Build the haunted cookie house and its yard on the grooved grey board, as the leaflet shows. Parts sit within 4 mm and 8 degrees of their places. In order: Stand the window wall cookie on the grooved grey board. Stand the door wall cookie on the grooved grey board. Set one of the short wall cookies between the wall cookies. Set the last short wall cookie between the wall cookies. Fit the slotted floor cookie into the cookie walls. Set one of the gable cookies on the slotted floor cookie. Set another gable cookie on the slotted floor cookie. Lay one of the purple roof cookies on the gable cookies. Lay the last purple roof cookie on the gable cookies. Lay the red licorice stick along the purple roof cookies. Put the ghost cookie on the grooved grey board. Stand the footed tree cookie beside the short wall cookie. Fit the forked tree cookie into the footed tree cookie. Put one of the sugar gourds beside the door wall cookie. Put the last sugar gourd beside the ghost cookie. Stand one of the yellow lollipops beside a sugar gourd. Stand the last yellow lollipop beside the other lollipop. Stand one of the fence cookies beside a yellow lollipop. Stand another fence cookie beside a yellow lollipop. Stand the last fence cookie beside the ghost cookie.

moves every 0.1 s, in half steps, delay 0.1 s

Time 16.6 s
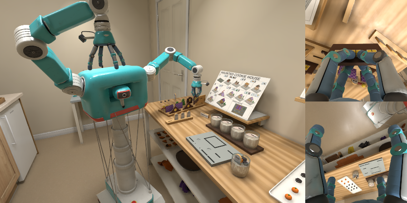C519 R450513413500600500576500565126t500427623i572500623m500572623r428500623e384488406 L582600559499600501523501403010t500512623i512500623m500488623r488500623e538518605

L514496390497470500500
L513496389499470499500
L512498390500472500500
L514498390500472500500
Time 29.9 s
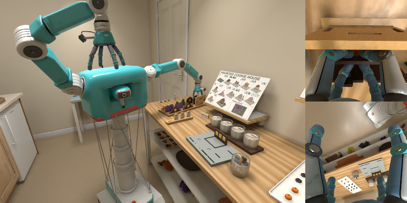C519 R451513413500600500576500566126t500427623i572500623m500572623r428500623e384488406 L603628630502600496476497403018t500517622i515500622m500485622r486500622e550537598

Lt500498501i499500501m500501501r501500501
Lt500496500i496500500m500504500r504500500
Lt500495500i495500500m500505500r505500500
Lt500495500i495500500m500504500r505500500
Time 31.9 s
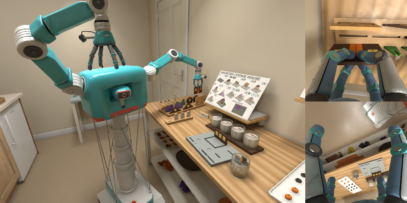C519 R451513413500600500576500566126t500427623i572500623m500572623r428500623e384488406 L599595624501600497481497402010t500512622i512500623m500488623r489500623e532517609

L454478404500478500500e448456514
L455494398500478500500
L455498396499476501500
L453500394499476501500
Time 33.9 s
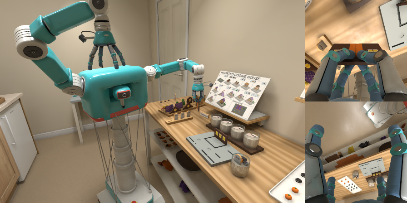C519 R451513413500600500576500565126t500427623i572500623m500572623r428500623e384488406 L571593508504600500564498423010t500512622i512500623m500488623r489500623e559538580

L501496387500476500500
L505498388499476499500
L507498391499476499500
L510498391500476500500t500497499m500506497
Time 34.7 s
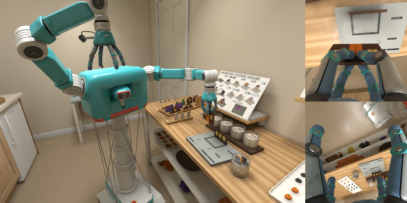C519 R451513413500600500576500565126t500427623i572500623m500572623r428500623e384489406 L575596461504600502586497449010t500512623i512500623m500488622r489500623e562549531

L505592469499492499500
L503606492
L500600500
L499576501
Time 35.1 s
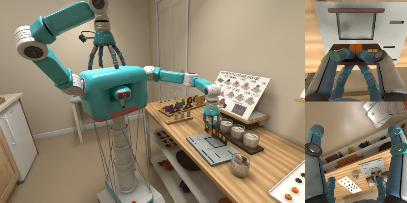C519 R451513413500600500576500566126t500427623i572500623m500572623r428500623e384489406 L576617456505600502588497452010t500512623i512500623m500488622r489500623e559559526

L499550501
L499522501
hold
Li495501498r506501497
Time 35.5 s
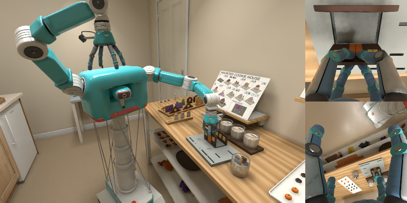C519 R451513413500600500576500565126t500427623i572500623m500572623r428500623e384489406 L576624456505600502588496452010t500512623i512500623m500488622r489500623e559562526

hold
hold
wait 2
L500496503
hold
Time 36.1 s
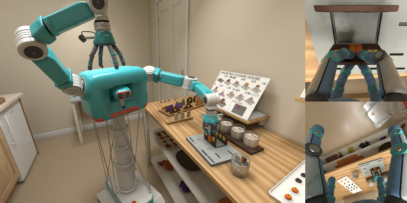C519 R451513413500600500576500565126t500427623i572500623m500572623r428500623e384489406 L576624457505600501588496452010t500512623i512500623m500488622r489500623e559562526

hold
hold
L497504500t500496498i494501497r506501497
L496508498
L497510500
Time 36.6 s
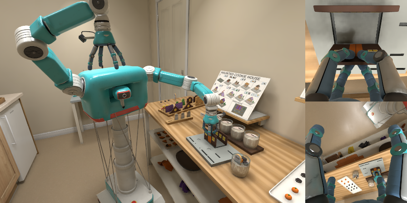C519 R451513413500600500576500565126t500427623i572500623m500572623r428500623e384489406 L576625456505600501588496452010t500512623i512500623m500488622r489500623e559563526

L499506501
L499502501
Li494501497r506501497
Li494501497r506501497
Li494501497r506501497
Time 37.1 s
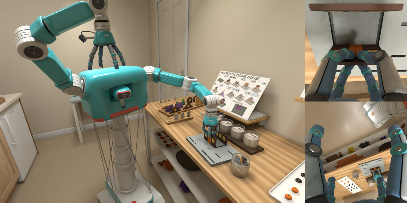C519 R451513413500600500576500565126t500427623i572500623m500572623r428500623e384489406 L576627456505600501588496452010t500512623i512500623m500488622r489500623e558564526

L499498501i494501497r506501497
L499504501i494501497r506501497
L499508501i494501497r506501497
Li495501497r506501497
L500500500i495501497r506501497
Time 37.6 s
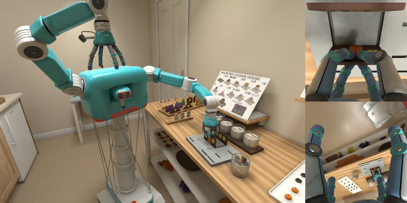C519 R451513413500600500576500565126t500427623i572500623m500572623r428500623e384489406 L575628456505600501588496452010t500512623i512500623m500488622r489500623e558564526

Li494501497r506501497
Li494501498r506501497
Lt500497499i496501499m500504498r504501498
Lt500499499i499500499m500501499r501500499
Lt500501500i501500500m500499500r499500500
Lt500502500i502500500m500498500r498500500
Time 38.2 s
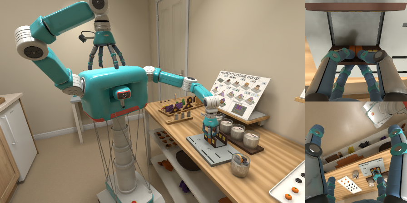C519 R451513413500600500576500566126t500427623i572500623m500572623r428500623e384489406 L576628456505600501588496452013t500514623i513500623m500487623r487500623e558564526

Lt500503500i503500500m500497500r497500500
Lt500504500i504500500m500497500r497500500
Lm500497500r497500500
Li502500500r497500500
Lm500498500
Li501500500r498500500
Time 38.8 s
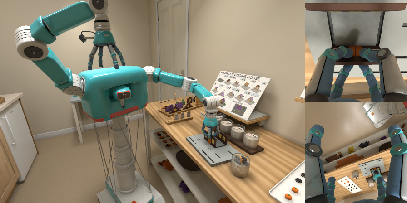C519 R451513413500600500576500565126t500427623i572500623m500572623r428500623e384489406 L576628456505600501588496452021t500517623i517500623m500483622r483500623e558564526

L499494501t500501500
L499480501
L497460503
L497438511500498500500
L493428525500494500500
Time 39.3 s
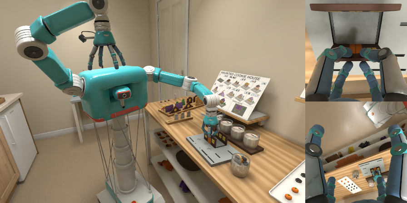C519 R451513413500600500576500565126t500427623i572500623m500572623r428500623e384489406 L575623456505600501588496452022t500518623i518500623m500483623r482500623e559561527

L484444557500484500500
L475468586499474501500
L473486605499468501500
L473494608499468501500
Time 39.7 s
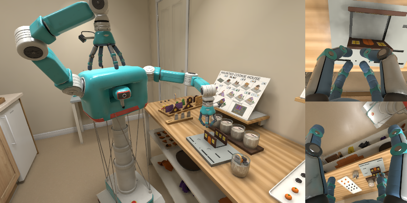C519 R451513413500600500576500565126t500427623i572500623m500572623r428500623e384489406 L572613470505600501594496465022t500518623i518500623m500483623r482500623e564557545

L474498609499468501500
L477498606499468501500
L479498608499468501500
L481498608499470501500
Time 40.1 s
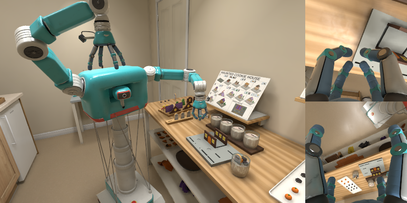C519 R451513413500600500576500566126t500427623i572500623m500572623r428500623e384489406 L566613493504600501599496489022t500518623i518500623m500483623r482500623e563552568

L484496608500470500500
L487498608500468500500
L490498609499468501500
L494498610500468503500
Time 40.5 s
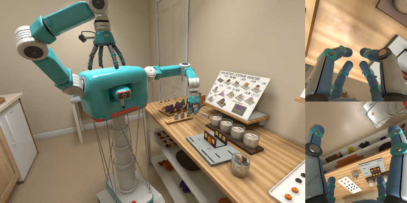C519 R451513413500600500576500566126t500427623i572500623m500572623r428500623e384489406 L563613517504600501599496512022t500518623i518500623m500483623r482500623e556540589

L497496610499468501500
L500498610499466501500
L501498609500468500500
L504498609500468500500
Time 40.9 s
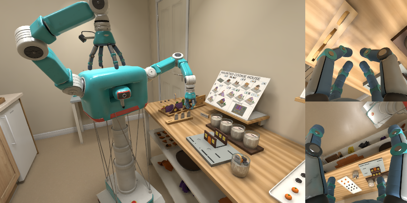C519 R451513413500600500576500566126t500427623i572500623m500572623r428500623e384489406 L563613541502600501593497537022t500518623i518500623m500483623r482500623e542519600

L508498608499468501500
L511498611499468501500
L514498611500468500500
L517498609501468501500
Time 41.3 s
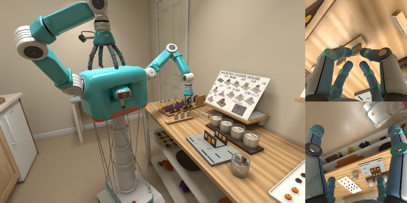C519 R451513413500600500576500566126t500427623i572500623m500572623r428500623e384489406 L564613564502600500581498558022t500518623i518500623m500483623r482500623e531505602

L520498609500468503500
L521498607499468501500
L524498608500468500500e485500519
L525498606500468500500
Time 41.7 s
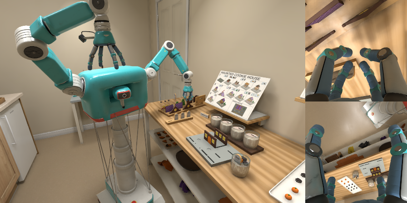C519 R451513413500600500576500566126t500427623i572500623m500572623r428500623e384488406 L569613587501600500565499576022t500518623i518500623m500483623r482500623e526503604

R500498503 L528498606499468501500
L530498605499468501500
L533498605501468501500
L534500604501468501500
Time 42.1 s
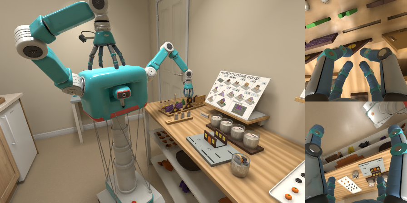C519 R451513413500600500576500565126t500427623i572500623m500572623r428500623e384488406 L575613610500600500545500589022t500518623i518500623m500483623r482500623e526507607

L534508595500470500500
L532518584500474500500
L518528553500484500500
L506532522
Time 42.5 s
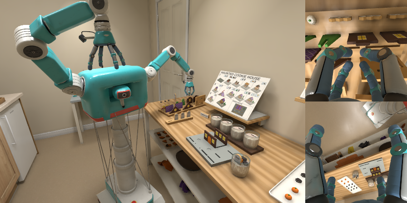C519 R451513413500600500576500565126t500427623i572500623m500572623r428500623e384488406 L582616629500600500526500597022t500518623i518500623m500483623r482500623e533515608

L501520504
hold
hold
L499498501
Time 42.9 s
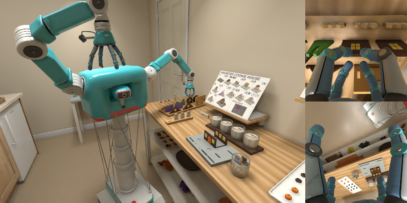C519 R451513413500600500576500565126t500427623i572500623m500572623r428500623e384488406 L582620631500600500525500597022t500518623i518500623m500483623r482500623e534517607

L499500501t500502500i503500500m500497500r497500500
L499512499501498501500
L500522497
L499526499
L499522501
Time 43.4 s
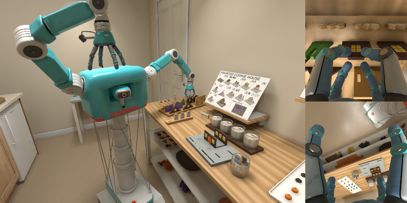C519 R451513413500600500576500566126t500427623i572500623m500572623r428500623e384488406 L582624630499600501524500597027t500520623i521500623m500480623r479500623e537519607

L500512500
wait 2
L499498501
hold
Lt500496500i496500500m500504500r504500500
hold
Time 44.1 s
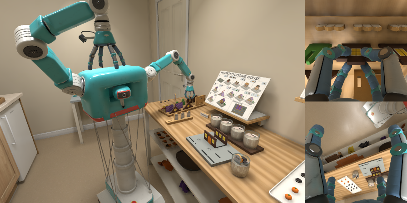C519 R451513413500600500576500566126t500427623i572500623m500572623r428500623e384488406 L582626630499600501524500597027t500520623i521500623m500480623r479500623e537520607

Lt500496500i495500500r504500500
Lt500496500i495500500m500504500r505500500
Lt500496500i495500500m500504500
Lt500496500i495500500r505500500
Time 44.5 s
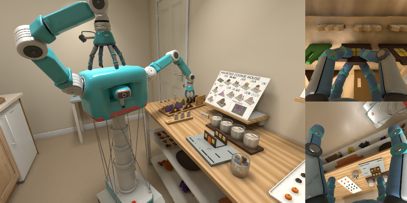C519 R451513413500600500576500565126t500427623i572500623m500572623r428500623e384488406 L582626630499600501524500597017t500515623i515500623m500484623r484500623e537520607

Lt500496500i495500500m500504500r505500500
Lt500496500i495500500m500504500r505500500
Lt500499499i497500498m500503499r503500498
Lt500496497i493500495m500506496r507500495
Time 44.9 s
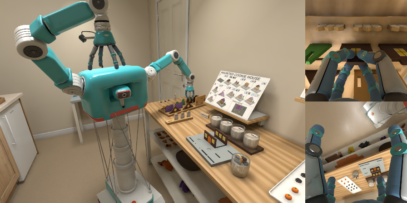C519 R451513413500600500576500565126t500427623i572500623m500572623r428500623e384488406 L582626630499600501524500597011t500512624i512500624m500487624r487500624e537520607

L500492500
L500480500i494500497m500505497r506500497
L499472501
L499468501t500497499
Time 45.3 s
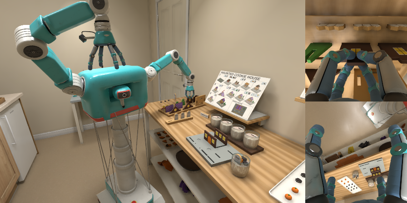C519 R451513413500600500576500565126t500427623i572500623m500572623r428500623e384488406 L582623630499600501524500597010t500511622i511500622m500488622r488500622e536518607

L500454500
L500432500e464468511
L497412494
L498400483
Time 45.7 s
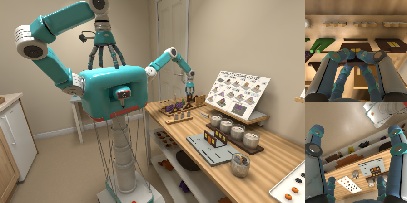C519 R451513413500600500576500565126t500427623i572500623m500572623r428500623e384488406 L582612630499600501524500597010t500512623i511500623m500488622r488500623e529511609

L498416456500502500500
L499450421500504500500
L499480397500506500500
L499494388499506501500
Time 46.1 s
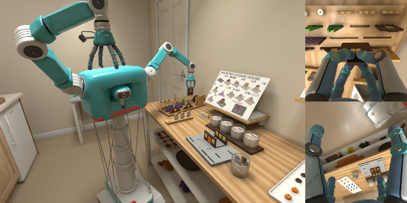C519 R451513413500600500576500566126t500427623i572500623m500572623r428500623e384488406 L582598618500600501526499597010t500512623i511500623m500488622r488500623e523503606

L499498388499506501500e506492489
L499498388500506500500e510498491
L498498387499506499500
L498498389
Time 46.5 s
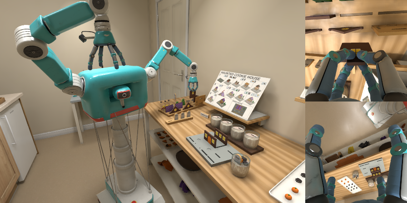C519 R451513413500600500576500566126t500427623i572500623m500572623r428500623e384488406 L582598593500600501530499595010t500511623i511500623m500488622r488500623e525501604

L498498387499504501500
L499498388499506501500
L499498388500506500500
L499498388499504499500
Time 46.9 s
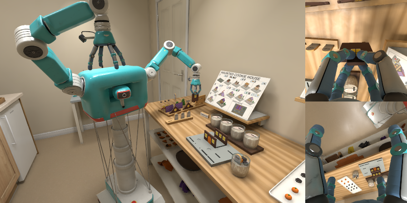C519 R451513413500600500576500565126t500427623i572500623m500572623r428500623e384488406 L582598569499600501534500594010t500511623i511500623m500488622r488500623e532505601

L498498389497504500500
L498498389497504500500
L499498391500504500500
L499496388500504500500
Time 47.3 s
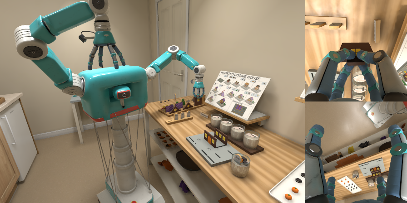C519 R451513413500600500576500565126t500427623i572500623m500572623r428500623e384488406 L582598545500600500537500593010t500511623i511500623m500488622r488500623e544520599

L501496387499506499500e568608453
L499498388e560594435
L496498388500504500500e554580417
L496498391499506501500e543570407
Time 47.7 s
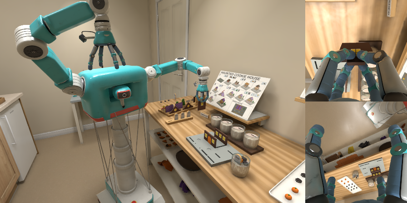C519 R451513413500600500576500565126t500427623i572500623m500572623r428500623e384488406 L582598520500600500541500591010t500511623i511500623m500488622r488500623e558542585

L499498388499506501500
L498498389500506500500
L496498388500506500500t500496498i495501498r505501498
L496498388499506499500
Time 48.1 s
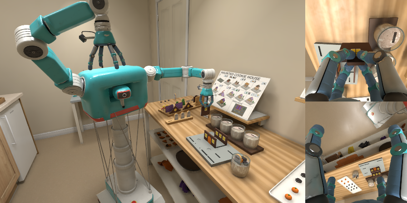C519 R451513413500600500576500566126t500427623i572500623m500572623r428500623e384488406 L581598496500600501545500589010t500511623i511500623m500488622r488500623e564552562

L499506394499504499500
L498520405500504500500
L497534430
L499540466
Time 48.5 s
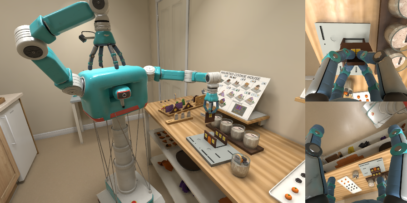C519 R451513413500600500576500565126t500427623i572500623m500572623r428500623e384488406 L581601474499600501548499588010t500511623i511500623m500488622r488500623e563556542

L500530492
L500512503
L499500501
hold
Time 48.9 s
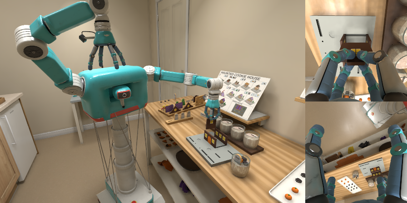C519 R451513413500600500576500565126t500427623i572500623m500572623r428500623e384488406 L581607471500600501548499588010t500511623i511500623m500488622r488500623e563558541

hold
hold
L500498503501502499500
L497500503503502497500
L499498501503502497500
